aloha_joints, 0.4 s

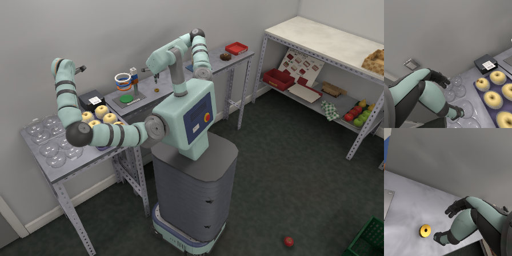R joints 118 79 -113 124 -143 101 -86, 482 -312 943, 0 0 -100, 57 -82 0, 46, tips 13 10 104, 18 68 105, 4 69 105. L joints -41 121 87 100 133 -92 68, 468 303 1201, 0 -17 -99, -100 0 0, 58, tips 12 -4 104, 18 -75 105, 3 -75 106. Torso joints 196. Base. Camera -575 878 1947, 40 -62 -67, -83 -56 1
[-0.719, 2.119, 1.510, 1.743, 2.324, -1.601, 1.191, 0.72, 0.012, -0.004, 0.104, 0.018, -0.075, 0.105, 0.003, -0.075, 0.106, 2.056, 1.376, -1.971, 2.163, -2.498, 1.769, -1.496, 0.57, 0.013, 0.010, 0.104, 0.018, 0.068, 0.105, 0.004, 0.069, 0.105, 0.196, 0.000, 0.000, 0.000]

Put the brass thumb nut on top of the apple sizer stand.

[-0.718, 2.118, 1.511, 1.745, 2.324, -1.602, 1.192, 0.72, 0.013, -0.004, 0.104, 0.018, -0.074, 0.105, 0.003, -0.074, 0.105, 1.992, 1.344, -1.975, 2.156, -2.536, 1.729, -1.433, 0.57, 0.012, 0.009, 0.104, 0.018, 0.068, 0.105, 0.004, 0.069, 0.105, 0.196, 0.000, 0.000, 0.000]
